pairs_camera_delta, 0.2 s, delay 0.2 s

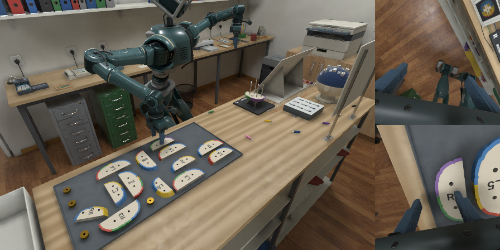R -141 60 1011, -2 80 60, 62 48 -62, 63. L 327 -556 1464, 2 83 56, -12 55 -82, 110. Base. Camera 642, -2 -83 -56

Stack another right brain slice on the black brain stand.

R: position x=+7 y=-5 z=-14 rotation rx=-1.6 ry=+0.9 rz=-1.2 | L: position x=+0 y=+0 z=+0
